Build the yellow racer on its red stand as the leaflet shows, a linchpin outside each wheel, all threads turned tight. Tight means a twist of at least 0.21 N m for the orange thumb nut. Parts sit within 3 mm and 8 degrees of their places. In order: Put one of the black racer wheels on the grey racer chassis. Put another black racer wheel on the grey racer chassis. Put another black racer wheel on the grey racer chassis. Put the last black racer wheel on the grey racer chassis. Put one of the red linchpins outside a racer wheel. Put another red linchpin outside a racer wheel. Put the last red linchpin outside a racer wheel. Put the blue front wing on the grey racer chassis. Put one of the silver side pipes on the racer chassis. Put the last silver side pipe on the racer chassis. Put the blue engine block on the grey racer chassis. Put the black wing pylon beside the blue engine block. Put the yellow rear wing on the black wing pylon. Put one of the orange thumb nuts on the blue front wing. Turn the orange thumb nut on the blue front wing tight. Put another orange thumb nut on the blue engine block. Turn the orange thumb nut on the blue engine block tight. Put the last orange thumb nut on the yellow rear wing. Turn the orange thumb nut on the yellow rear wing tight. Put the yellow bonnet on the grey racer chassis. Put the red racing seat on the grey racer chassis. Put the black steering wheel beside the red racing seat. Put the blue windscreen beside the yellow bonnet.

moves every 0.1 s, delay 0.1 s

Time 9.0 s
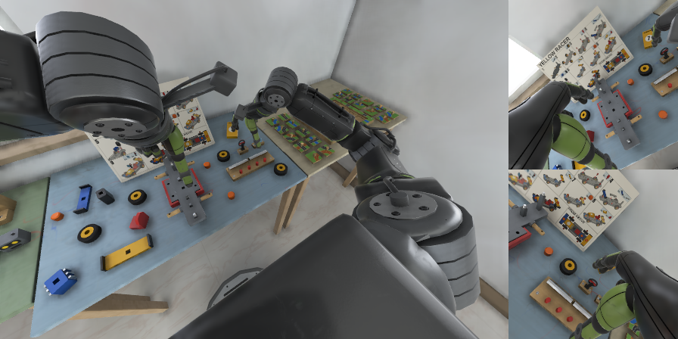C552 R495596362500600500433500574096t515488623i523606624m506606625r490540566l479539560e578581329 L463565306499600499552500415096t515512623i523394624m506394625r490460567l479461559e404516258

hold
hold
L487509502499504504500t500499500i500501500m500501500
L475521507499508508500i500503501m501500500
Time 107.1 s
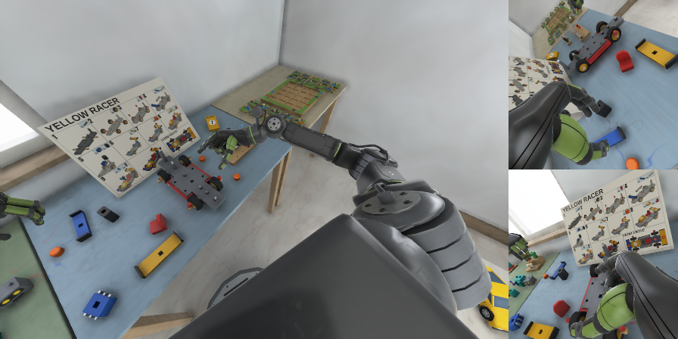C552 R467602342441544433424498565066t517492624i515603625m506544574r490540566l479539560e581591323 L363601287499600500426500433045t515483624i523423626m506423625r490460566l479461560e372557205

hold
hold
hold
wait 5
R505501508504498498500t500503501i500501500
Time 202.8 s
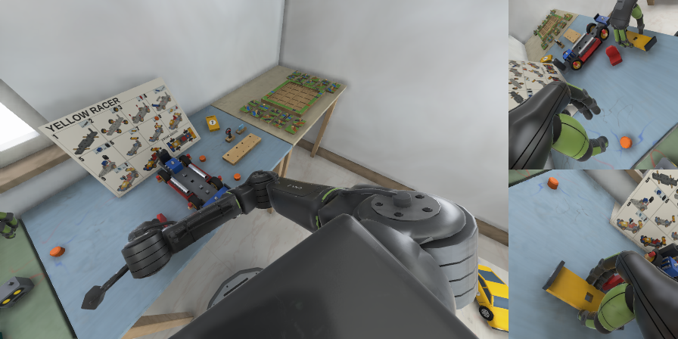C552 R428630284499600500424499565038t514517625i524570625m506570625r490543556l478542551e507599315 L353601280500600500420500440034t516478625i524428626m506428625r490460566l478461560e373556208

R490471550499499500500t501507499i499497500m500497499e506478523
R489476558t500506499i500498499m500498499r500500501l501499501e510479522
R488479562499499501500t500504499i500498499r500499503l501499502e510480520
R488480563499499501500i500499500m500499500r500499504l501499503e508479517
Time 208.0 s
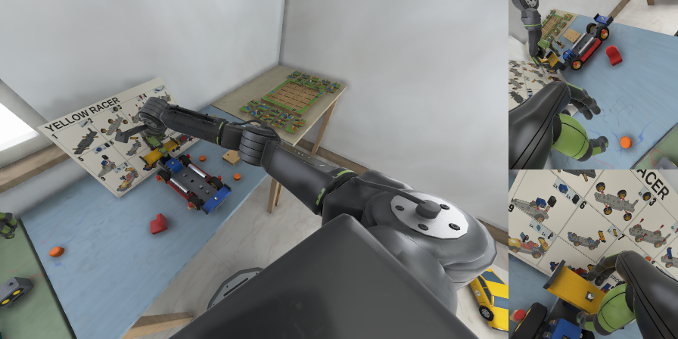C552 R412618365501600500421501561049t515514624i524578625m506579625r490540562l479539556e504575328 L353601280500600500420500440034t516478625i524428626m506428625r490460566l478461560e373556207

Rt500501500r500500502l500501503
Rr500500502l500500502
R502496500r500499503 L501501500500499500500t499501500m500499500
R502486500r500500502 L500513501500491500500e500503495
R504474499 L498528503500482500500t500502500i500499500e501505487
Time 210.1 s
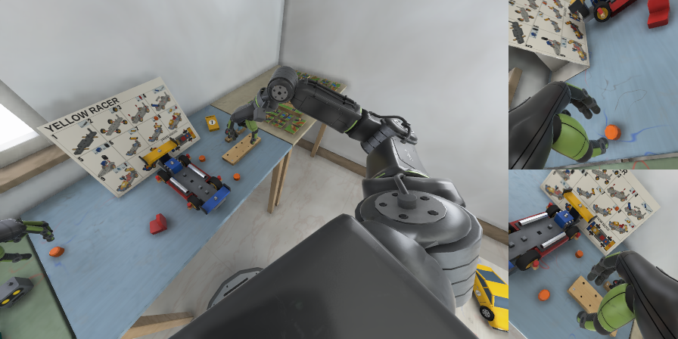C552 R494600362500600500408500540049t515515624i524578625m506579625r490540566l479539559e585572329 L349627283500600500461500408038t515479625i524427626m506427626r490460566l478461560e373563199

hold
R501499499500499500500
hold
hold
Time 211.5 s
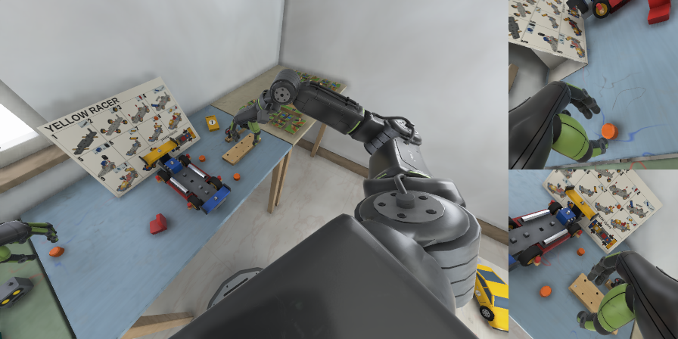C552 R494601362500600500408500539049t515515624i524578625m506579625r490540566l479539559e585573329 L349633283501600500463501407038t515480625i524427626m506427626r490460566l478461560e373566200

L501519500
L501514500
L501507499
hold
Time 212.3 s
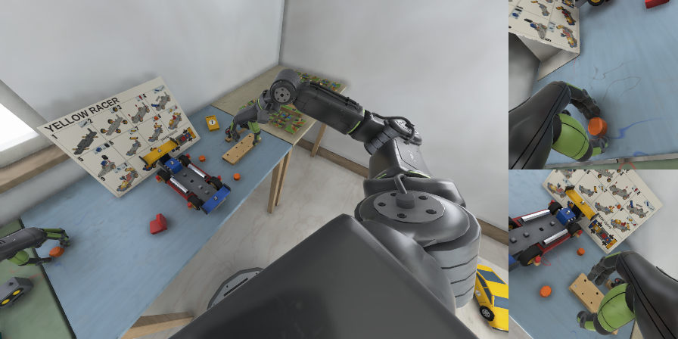C552 R494601362500600500408500539049t515515624i524578625m506579625r490540566l479539559e585573329 L349641283501600500463501407029t515475625i524432626m506430626r490460566l478461560e374569202

Lt500498499i500502499m500501499
Lt500491498i499505499m500504499r500500499l501500499
Lt501484496i499509498m500508498r500500497l501500497
Lt502477493i498512497m500511496
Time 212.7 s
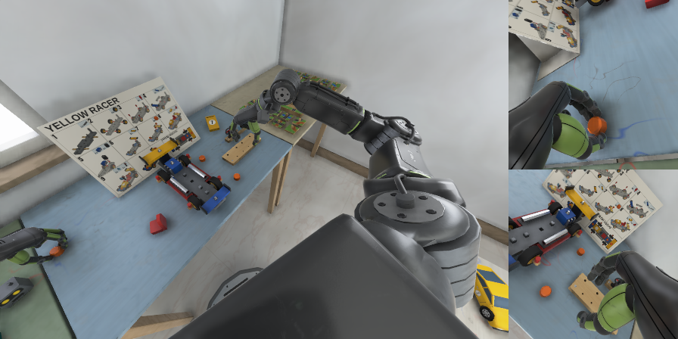C552 R494601362500600500408500539049t515515624i524578625m506579625r490540566l479539559e585573329 L349641283501600500463501407021t515471624i524435625m506434625r490460565l479461559e374569202

Li498512496r500500497l501500497
Lt502482494i499511497m500509497r500500497l501500497
Lt501485496i499509498m500507498
Lt501488496i499507498m500505498r500500497l500500498
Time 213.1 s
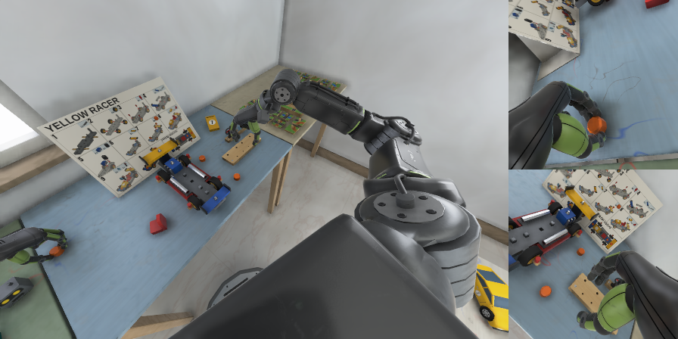C552 R494601362500600500408500539049t515515624i524578625m506579625r490540566l479539559e585573329 L349641283501600500463501407020t515470624i524435625m506435625r490460561l479461555e374569202

L501496500t501491498i499506499m500504499l500500498
L504485501t501494499i499505499m500503499r500499497l500499498
L509474503500499500500t501494499i500504499m500502499e498484492
L526474508500498500500t501495499i500503499l500499499
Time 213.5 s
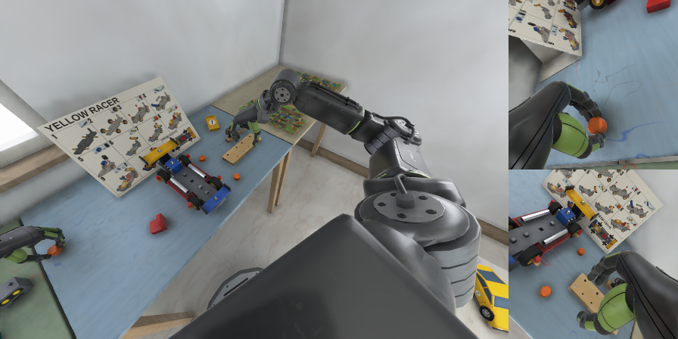C552 R494601362500600500408500539049t515515624i524578625m506579625r490540566l479539559e585573329 L351636284501600500464501407022t515472624i524436626m506435625r490459558l479460553e374566200

L544480513500498500500t500496499i500502499m500501500r500499501l500499501
R501500500 L555485517500497500500t500497499r500499502l500500502
L558487519500497500500m500501500r500500503
L560488519501497499500t501496499l501501502
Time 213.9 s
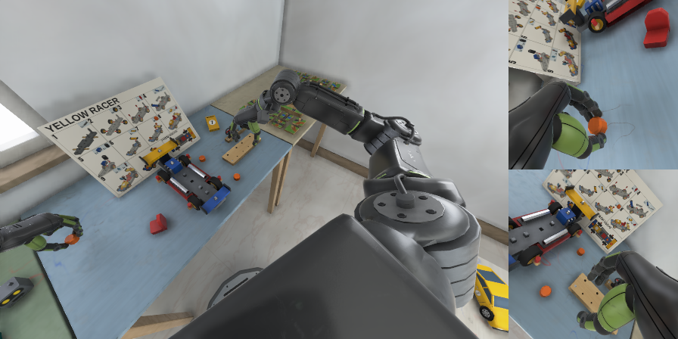C552 R494601363500600500408500539049t515515624i524578625m506579625r490540566l479539559e585573329 L373629291501600500468500405023t515472624i524435625m506434625r490459560l478460554e373562197

L561488519501497499500t501493498i499504499m500502499l501500501
L562489519500497499500t501491498m500503499r500499498l500499499e498496519
L562489520500496499500i499505499m500504499l500499498
L562489520501496500500t501490498i499506499r500499497
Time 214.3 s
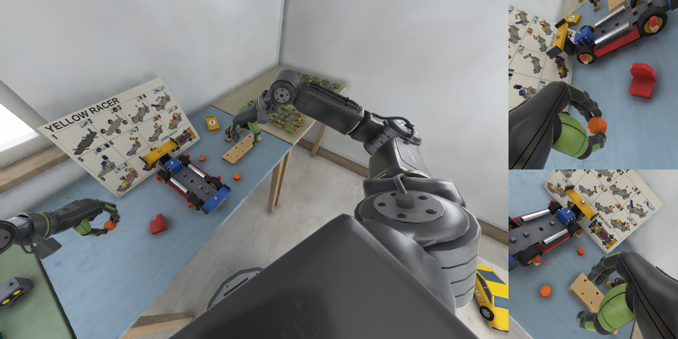C552 R494601363500600500408500539049t515515624i524578625m506579625r490540566l479539559e585573329 L400624299501600500472500404021t515471624i524435625m506434625r490458559l479459554e372561205

L562490519500496500500r499499497l500499498
L561489519500496499500t501491498
L561489519501497499500t501493499i499504499m500503499e509506548
L562490518501497500500t501495499m500502499
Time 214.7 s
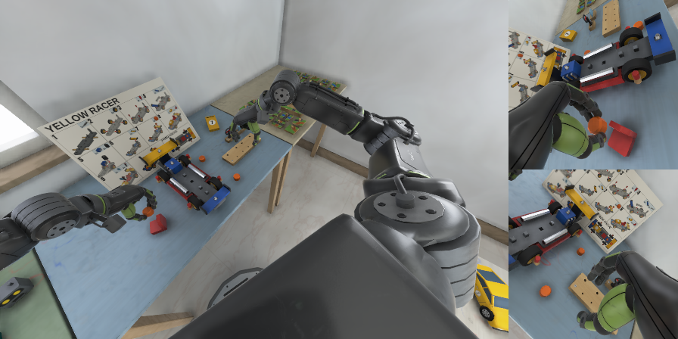C552 R494601363500600500408500539049t515515624i524578625m506579625r490540566l479539559e585573329 L427620308501600501477501403021t515471624i524435626m506435625r490457557l478458552e374564223

L561490518500496500500t501497499i500503499m500501499r500501502l501501501
L559490518500496500500i500502499r500501503l501501502
L556491517500497500500t500498499r500501503l501502503e528503553
L553494515500497500500t500495499i499503499r500501503
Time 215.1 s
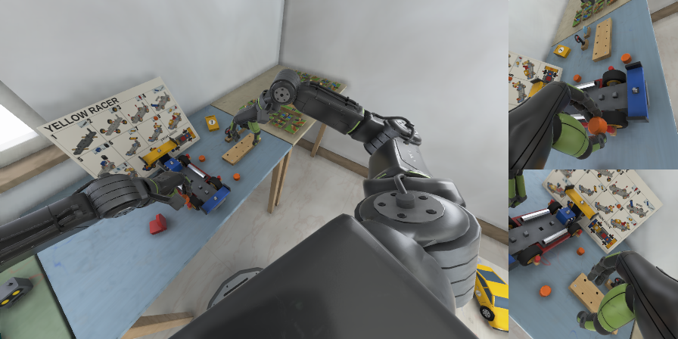C552 R494601362500600500408500539049t515515624i524578625m506579625r490540566l479539559e585573328 L453616315501600500483500402023t516472624i524435625m506434625r490459559l479459554e385567247

L547499513501497500500t501490498i499505499m499503499r500500501
L533509508t501487497i499506499m499505499r500499498l500499498
L517516503i499507498
L506512500t501490497r500499497
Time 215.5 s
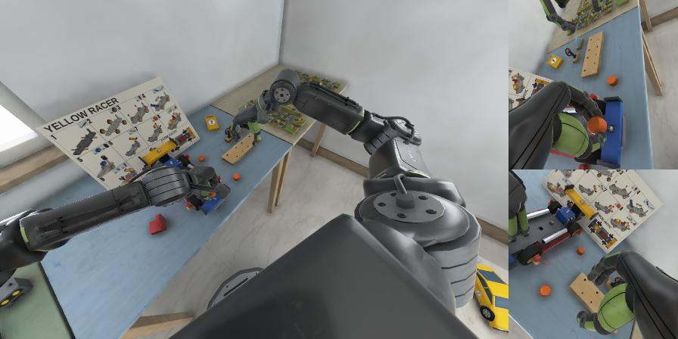C552 R494601362500600500408500539049t515515624i524578625m506579625r490540566l479539559e584573328 L468620320501600501485501401021t516471624i524435626m506435625r490458559l478459553e395572259

Lt501491498i499506499m500504499l500499498
Lt501493498i499505499m500503499r500499498
Lm500502499
Lt500495499i500504499
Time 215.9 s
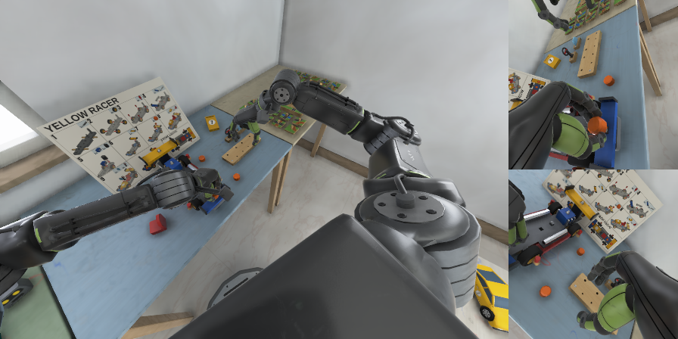C552 R494601362500600500408500539049t515515624i524578625m506579625r490540566l479539559e584573328 L468621320501600501485501401021t516471624i523435626m506435625r490457557l478458551e396572259

Lt500495499m501501499r500500501l501501501
L498500498r500501502l501501502
Li499503499
hold
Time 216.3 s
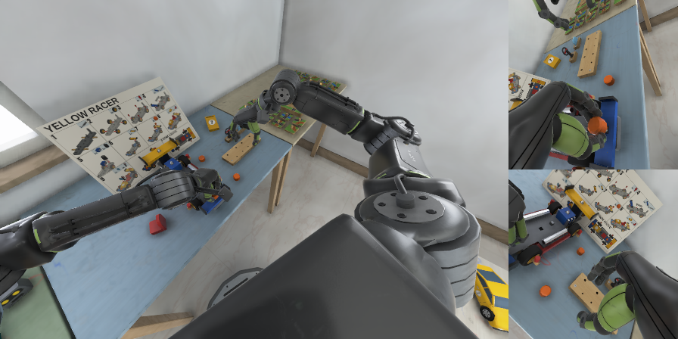C552 R494601362500600500408500539049t515515624i524578625m506579625r490540566l479539559e584573328 L468621320501600501485501401022t515472624i524435626m507434625r490458558l479459553e395572258

Lt501494499i499504499
Lt501493499m499503500
L499499499t501492498r500500499l500500499
L499499498500500499500t501493498m500503499r500499499
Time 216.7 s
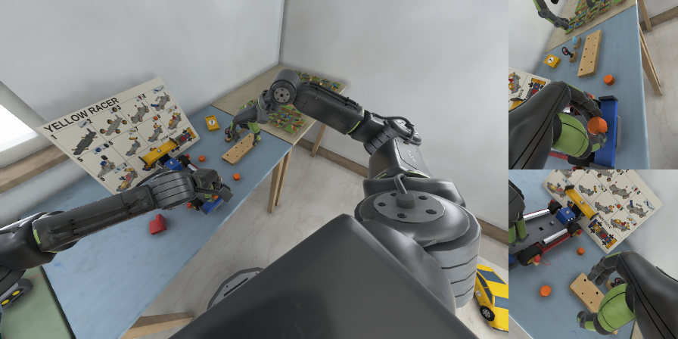C552 R494601362500600500408500539049t515515624i524578625m506579625r490540566l479539559e584573328 L468621320501600501485501401022t515471624i524435626m506435625r490458558l479459553e395572258

L500499498499499498500t501495499m500502499
L501501498499500498500t501496499i500504499l500500501
L500503498500500499500m500501499r500501501
L500505498
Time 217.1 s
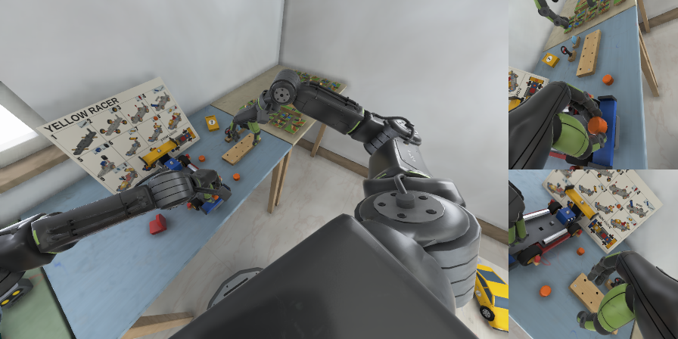C552 R494601362500600500408500539049t515515624i524578625m506579625r490540566l479539559e584573328 L468622319503600500486501401022t516472624i524435626m506435625r490458558l478459553e395573258

L500505499t500495499r500501501l501500501
L500503499t500493499i499504499m500502500
Lt501492499r500499499l500500499
Lt501492498i499505498m500503499
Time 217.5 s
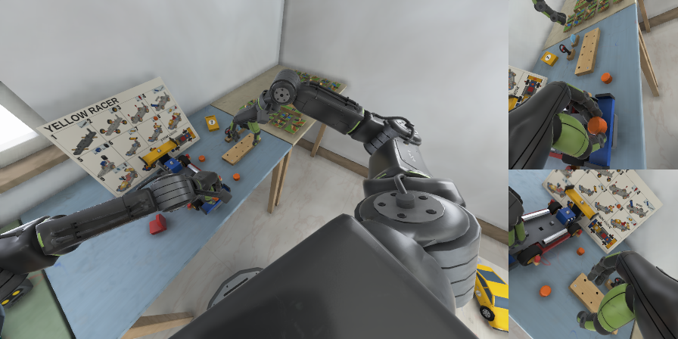C552 R494601362500600500408500539049t515515624i524578625m506579625r490540566l479539559e584573328 L468624319503600500486501401022t515471625i524435626m506434625r490458559l479459553e395575257

Lt501494499i499505499m500503499l500499499
Lt501496499i499504499m500502499l501500500
Lr500501501l501500501
Lt501497499i500503499m500501500r500501502l500501502
Lr500501503l500501502
Ll500501502
Lt501496499i499504499m500502499
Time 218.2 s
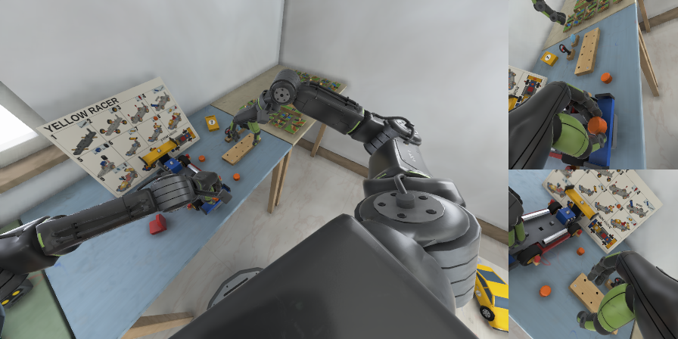C552 R494601362500600500408500539049t515515624i524578625m506579625r490540566l479539559e585573328 L468624319503600500486501401022t515472624i524435625m506434625r490459560l478460555e395575257

Lt501494499m500503499
Li499505499r500500499l500499499
L500498499500502499500t501493499m500503499r500499498l501499498
L500498499500512499500
L500499499500523500500t501495499r499499498e490486495
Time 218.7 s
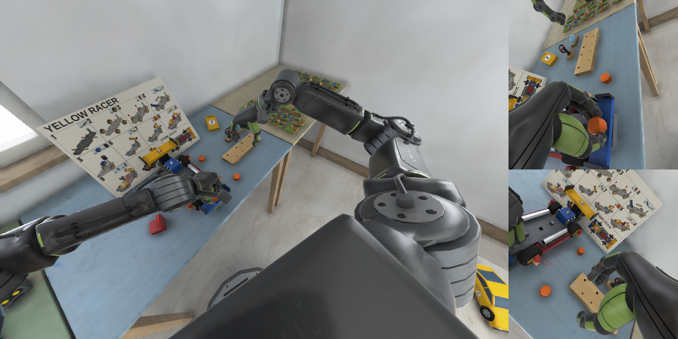C552 R494601362500600500408500539049t515515624i524578625m506579625r490540566l479539559e585573328 L468624319504600500482500402022t515471625i524435626m506434625r490458560l479460554e394574256

L499499498500531500500t501496499i500504499m500502499r499500499
L499498498500534500500t500497499i500503499m500501500r500501501l500500501
L500498499501531500500t500498499r500501502
L500498499501526499500i499503499r500501503l500501502
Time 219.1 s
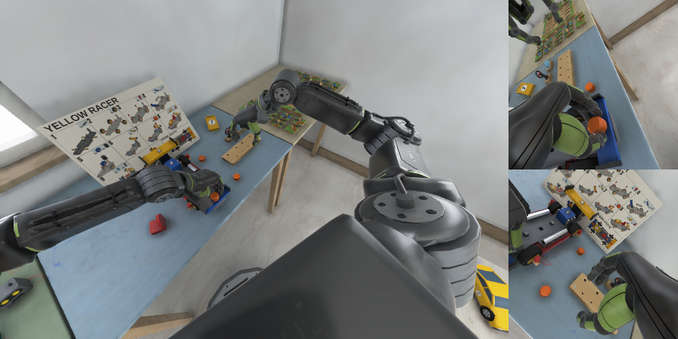C552 R494601362500600500408500539049t515515624i524578625m506579625r490540566l479539559e585573328 L468624319503600498440500420022t516472624i524435626m506434625r490459560l479460554e391566255

L500498499500516499500
L499499499500506500500t500494499i499503499m500502499r500500501
Lt500492498i499504499m500503499r500499499l501499499
Lt499491498i499505499r500499497l501499498
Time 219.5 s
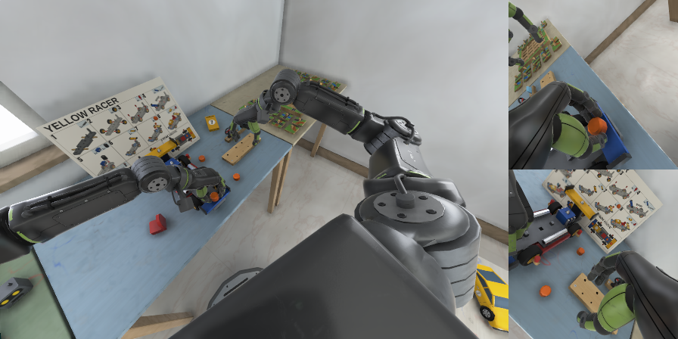C552 R494601362500600500408500539049t515515624i524578625m506579625r490540566l479539559e585573328 L468624319503600498425501434022t516472624i524435625m506435625r490459562l478460556e391566256

Lt499494498i500504499m500502499r500500498
Lt500498500i500501500m500501500r500501501l500501500
Lt500502500i500499500m500499500r500500502l500501502
Lt500504500i500497500m500497500r500500502
Lt500505500i500495500m500495500l500500501
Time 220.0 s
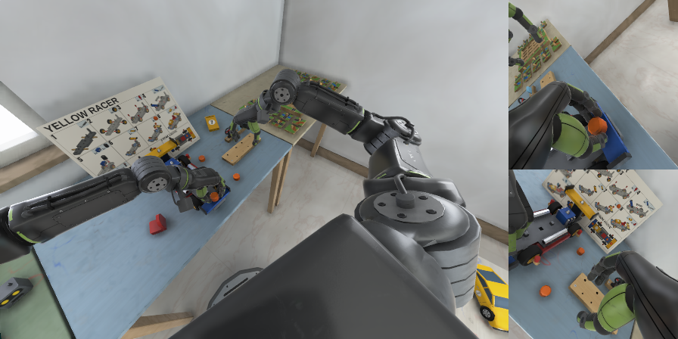C552 R494601362500600500408500539049t515515624i524578625m506579625r490540566l479539559e584573328 L468624319503600498425501433025t517474624i524434626m506433625r490459561l479461556e391566256

hold
Lt500502500r500500501l500500501
Lt499500500r500500502l500500502
Lt499500500r500501503
Lt499500500r500500502l501500502
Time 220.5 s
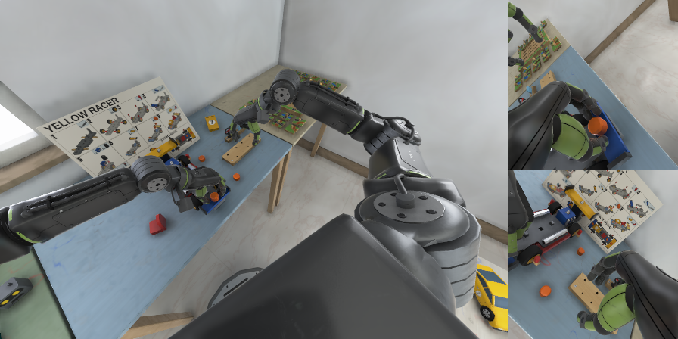C552 R494601362500600500408500539049t515515624i524578625m506579625r490540566l479539559e585573328 L468624319503600498425501433033t516477624i524430626m506429625r490459563l478461557e391566256

Lr500500502
hold
Ll500500501
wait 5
L500485499
R499499496t500501500i500499500 L497471498
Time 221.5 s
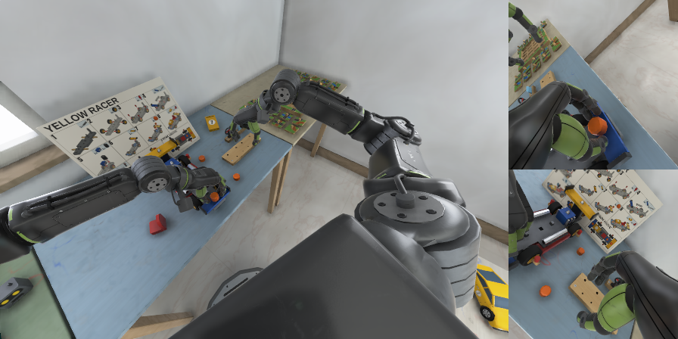C552 R494601362500600500408500539049t515515624i524578625m506579625r490540566l479539559e585573328 L468623319503600498425501434033t516477624i524430626m506429625r490459566l479461559e391565256

R492502486500497500500m500499500 L480468494500501500500
R484505473500493499500i500500501m499500500 L460473489500502500500
R476509459500490499500t501506500i500497500m500497500r500500499 L446478487501503500500e475488464
R471511451500488499500t500504500m500496500r500501500 L439483485500503501500e476490460
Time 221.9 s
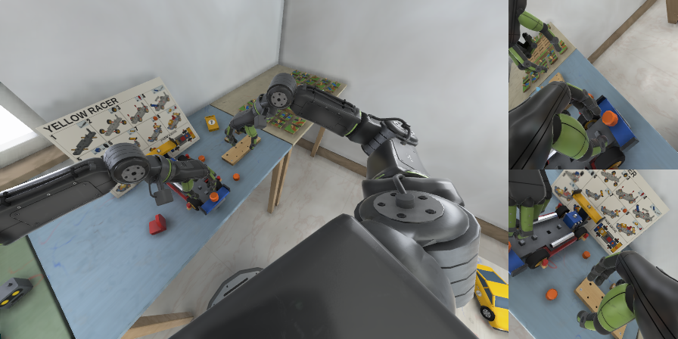C552 R489603354500600500405501532047t515516624i524578626m506578625r490540566l479539559e581575329 L456611316503600498424501435033t516477624i524430626m506429625r490459566l479461559e382558245

R470513449500487499500t501509499i500494499m500495499r500500499l500500499 L437485484500504501500e480495460
R471513450500488500500t500502500i500497500m500497500r500500501l501500500 L436487484500504501500e484497462
R473512453500489500500t500505499i500497500m500497500r500500499 L435486484500504501500
R476513458500489499500t499498500i500501500m500501500r500500501l500500501 L435486484500504501500
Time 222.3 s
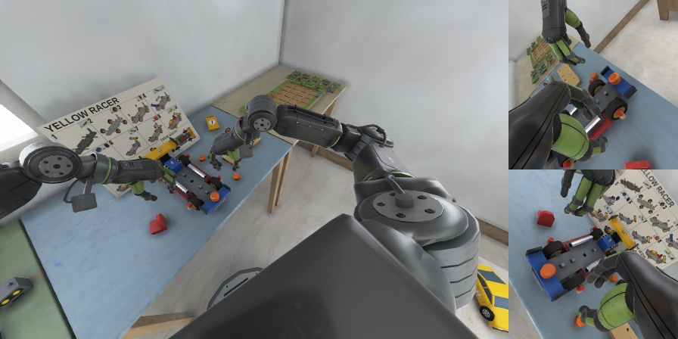C552 R476609333501600500401501514035t516523624i524572625m506573625r490540566l479539559e570583332 L429604310502600499420501440033t516477624i524430626m506429625r490459566l479461559e375557228

R483516469500492499500i500501500m500499500 L437488484499503501500
R490518481500496500500i500501500 L439489484499503501500
R496511492499498501500i500499500 L442490485500504501500e497494485
R500503498 L448493487500503501500
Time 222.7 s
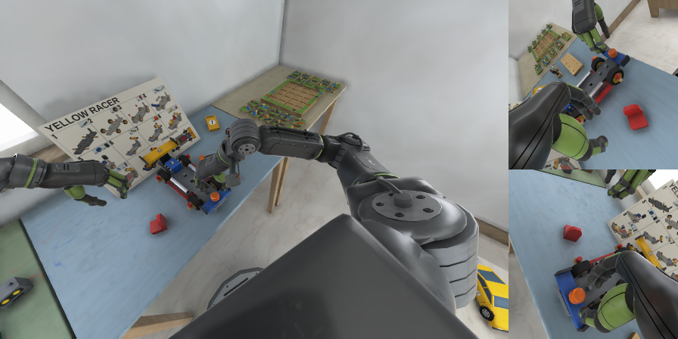C552 R469616321502600500400502504036t515521624i524573625m506572625r490540566l478539560e565588332 L401599304501600499417501444033t516477624i524430626m506429625r490459566l479461559e373556218

R501499500500500500500 L461501490500502501500
L475509493499502501500
L488507496
L498501499500500501500
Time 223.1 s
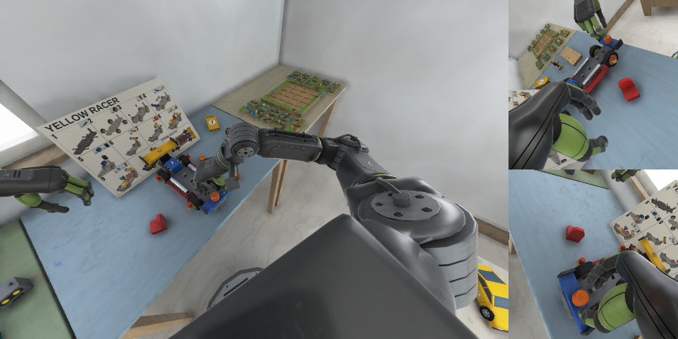C552 R469617321502600500400502504036t515521624i524572625m506572625r490540566l478539560e565588332 L385601300501600499415500447033t516477624i524430626m506429625r490459566l479461559e373556217

L501499500
hold
R501501499
R500508501500499501500
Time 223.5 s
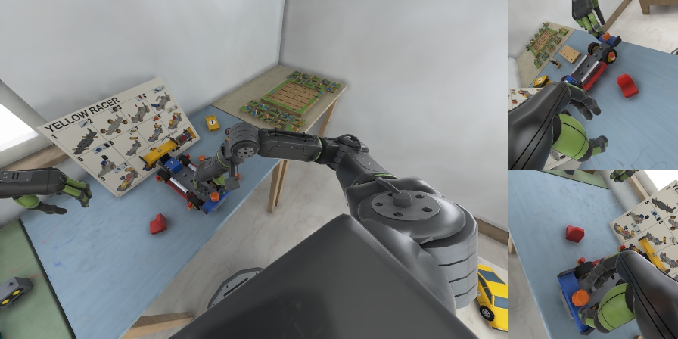C552 R469617321502600500400502504036t515521624i524572625m506572625r490540566l478539560e565588331 L385601300500600500415500447033t516477624i524430626m506429625r490459566l479461559e373556217

R500514502500499502500m500501500e507503496
R501516501t500504500i500498500m500498500r500500499l501500499
R501515500500500501500t500502500i500499500m500499500l501500500
R501509500t501504500i500498500m500498500l500500499
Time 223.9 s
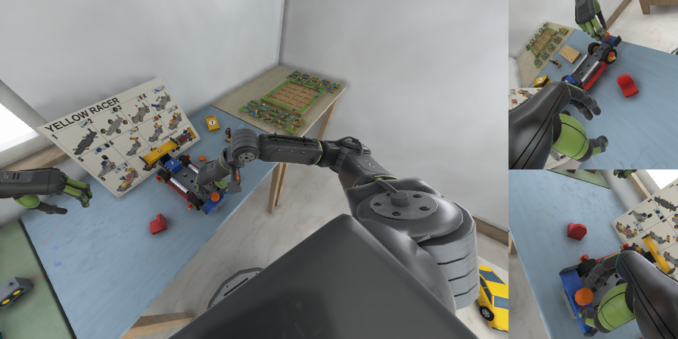C552 R469623322501600500400501503033t515523624i524571625m506571625r490540566l479539560e567590330 L385601300500600500415500447033t516477624i524430626m506429625r490459566l479461559e373556217

Rt500499500i500500501m500500501l500500501
Ri500501500l500500501
Rt500503500i500495500m500495500l501500500
Ri500494500
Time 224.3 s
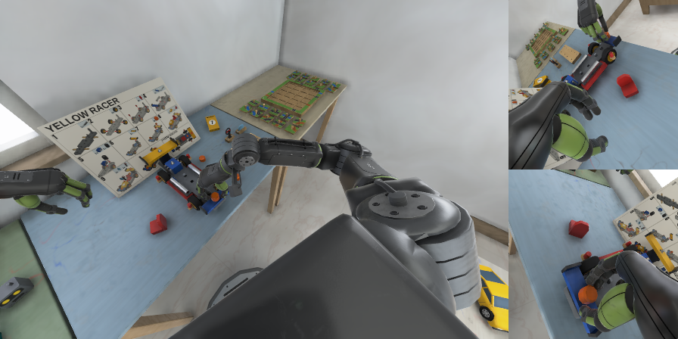C552 R469625322500600500400500503031t515524624i524570626m506570626r490540566l479539560e567590329 L385601300500600500415500447033t516477624i524430626m506429625r490459566l479461559e373556217

Rm500494500
Rt500503501i500500499m500499500
R501499499t500503500r500500501
Rt500501500i500496499m500497499
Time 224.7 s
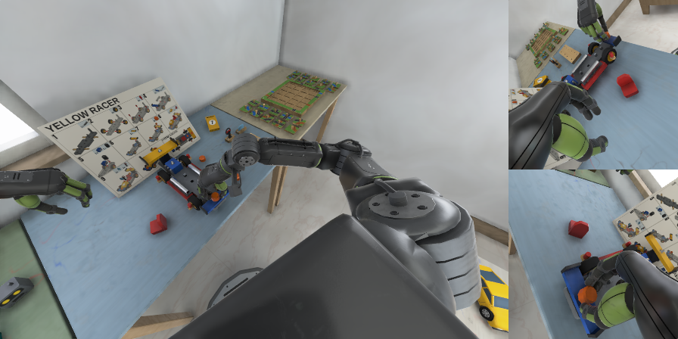C552 R469625322500600500400500503024t515528625i524568625m506567626r490540566l479539560e567590329 L385601300500600500415500447033t516477624i524430626m506429625r490459566l479461559e373556217

Rt500505498i499493499m500494498r500500499l500500499
Rt501508498i499492499m500493498r500500497l500500497
Rt501509498m500493498
Rt501511497i499493498r500500497l501500497
Rt501512496i499493498m500493497r500500497
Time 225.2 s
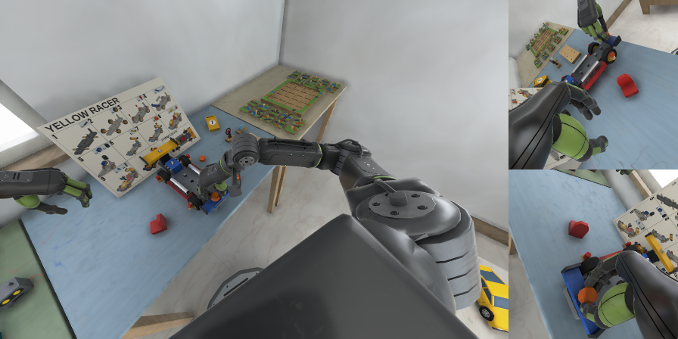C552 R469625322500600500400500503021t515529624i524565625m506565626r490540563l479539556e567590329 L385601300500600500415500447033t516477624i524430626m506429625r490459566l479461559e373556217

Rr500500497l501500498
Rt501511497i499492498r500500497l500500498
R501499499500502500500l500500498
R502499499500514500500r500501497l500500498
R502499499500528500500
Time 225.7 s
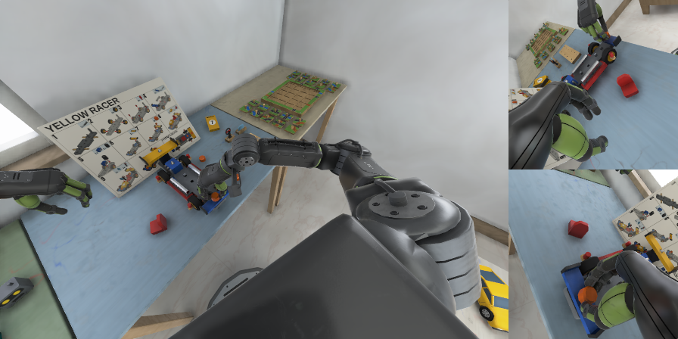C552 R469625322500600500400500507021t515529624i524565625m506565625r490540559l479539553e567591329 L385601300500600500415500447033t516477624i524430626m506429625r490459566l479461559e373556217

R501500499500539499500
R501500499500546500500t502511497r499501499l500501499
R501499500500549500500
R501499500500548500500
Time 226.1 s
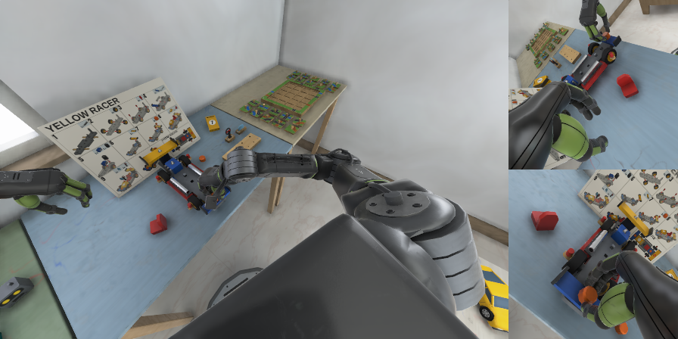C552 R469625322500600500423500563021t515529624i524565625m506565625r490541557l479540552e557601325 L385601300500600500415500447033t516477624i524430626m506429625r490459566l479461559e373556217

R501499500500537500500t502512497r500501499l500501499
R501499500501525500500
R500499500500520499500e478495505
R500500499499518499500e481464530
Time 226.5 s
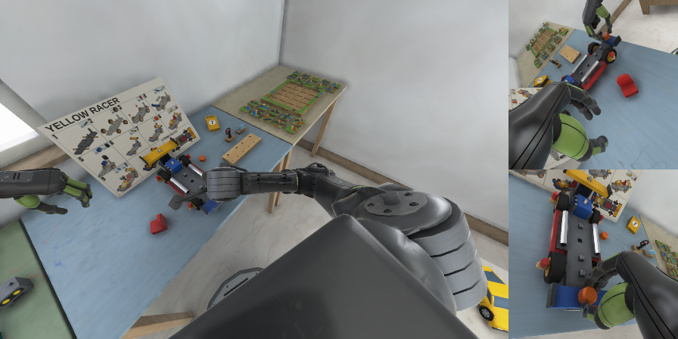C552 R469625322500600500463500593021t515528624i524564625m506564625r490542556l478541551e544605323 L385601300500600500415500447033t516477624i524430626m506429625r490459566l479461559e373556217

R502501499499518499500e481441542
R503501500499522499500e475434537
R504501501499527499500e467435525
R504501501499527499500e469448514
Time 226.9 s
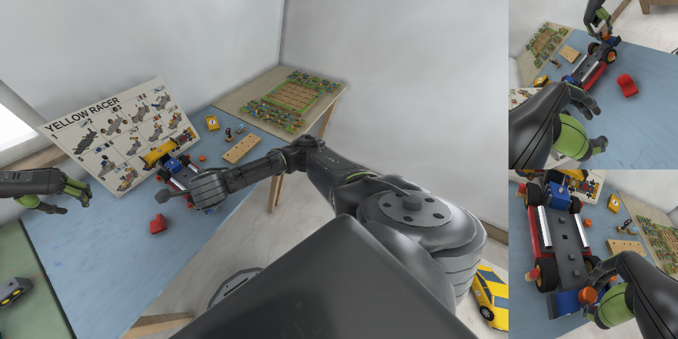C552 R468624321500600500493500600021t515528624i524564625m506564625r490542556l478541551e533578338 L385601300500600499415500447033t516477624i524430626m506429625r490459566l479461559e373556217

R504501501499516499500t502512497m500496499r500501499l500501500e482474504
R503501500499505499500
R503501500
hold
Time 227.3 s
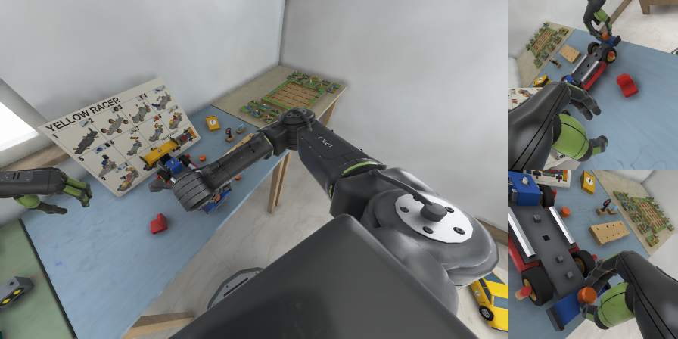C552 R469624322501600500513500599021t517528624i524564625m507563625r490543556l478542551e529571339 L385601300500600500415500447033t516477624i524430626m506429625r490459566l479461559e373556217

Rt500509498i499496499m500498499
Rt500502500i500499500m500499500
Rt500499500i500502500m500502500
Rt500498500i500502500m500503500
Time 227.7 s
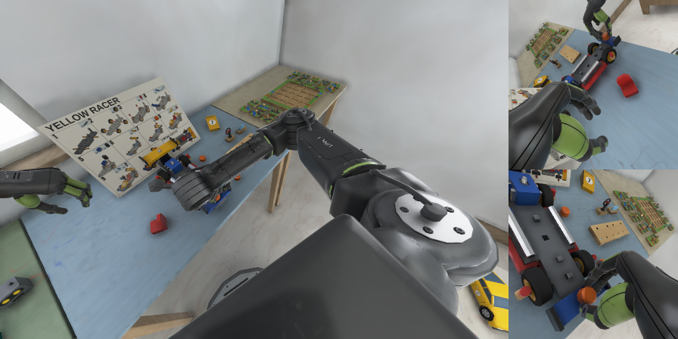C552 R469624322501600500513500599022t517527624i525564625m507563625r490543556l478542551e529571339 L385601300500600500415500447033t516477624i524430626m506429625r490459566l479461559e373556217

hold
Rm500501500
R500498499500494500500t500497500i500503500m500503500e502493502
R498497498500478501500e512483506
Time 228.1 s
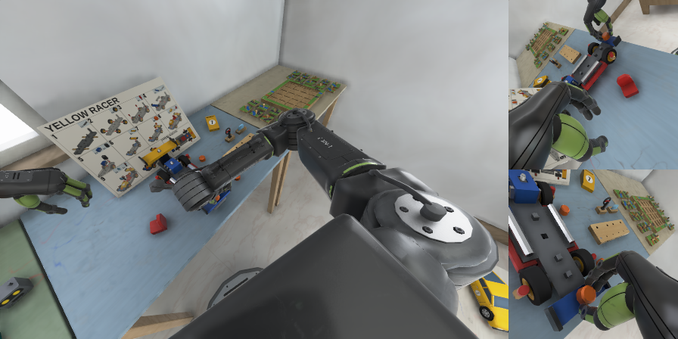C552 R469625322501600500512500599026t517525624i525566625m507566625r490543556l478542551e529570339 L385601300500600500415500447033t516477624i524430626m506429625r490459566l479461559e373556217

R498496498500462501500t499499500i500503500m500504500r500499502l500499501
R501497498500450501500t499500500l500500503e544476509
R503498499499444501500i499501500r500500505l500499504
R503497499499442501500t499500500i499501500r500499504l501498506
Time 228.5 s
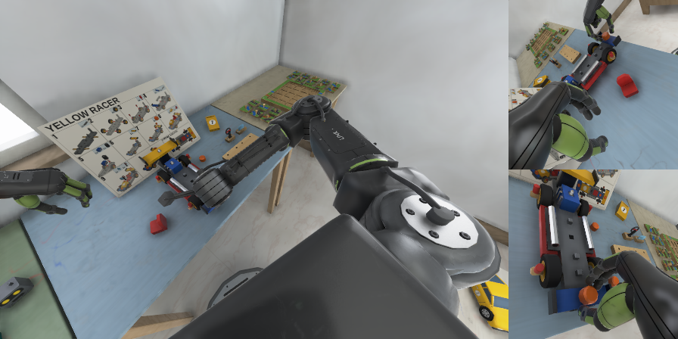C552 R468624322501600500452500588032t516523624i525570625m507570625r490542558l478542553e546560343 L385601300500600500415500447033t516477624i524430626m506429625r490459566l479461559e373556217

R502497499499444502500r500499507e551478497
R501497499499452502500l500500502
R501497500499459502500r500499503l500500501
R501497500499463502500
